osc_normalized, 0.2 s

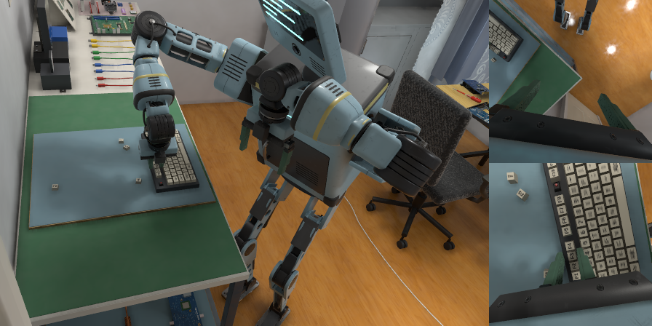R 366 -332 53, -18 -28 -94, -86 50 1, 25. L 363 51 324, 0 0 -100, 0 100 0, 110. Base. Camera 1045 439 925, -66 -42 -63, -63 76 16

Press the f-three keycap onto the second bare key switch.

[0.074, -0.031, 0.047, 0.066, -0.052, -0.184, 0.68, 0.000, 0.000, 0.000, 0.000, 0.000, 0.000, -1.00, 0.000, 0.000, 0.000]
